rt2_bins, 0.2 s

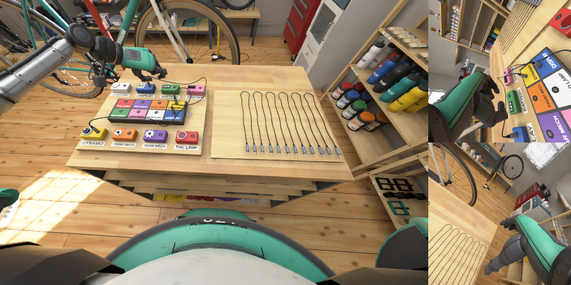R 572 -301 431, 0 0 -100, 100 0 0, 96, tips 15 -12 123, 21 106 124, 4 106 125, -13 107 122, -28 104 102. L 596 252 131, 43 -1 -90, -20 97 -11, 10, tips 18 -29 106, 18 -65 108, 6 -43 74, -10 -40 66, -22 -39 60. Base. Head 3 53. Camera 120 4 473, 51 3 -86, 5 -100 -1

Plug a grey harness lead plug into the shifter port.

0 128 128 128 128 128 128 0 128 128 128 128 128 128 128 128 128 128 128 128 128 128 128 108 94 129 122 147 138 228 128 128 128 128 128 128 128 128 128 128 128 128 128 128 128 128 128 128 128 128
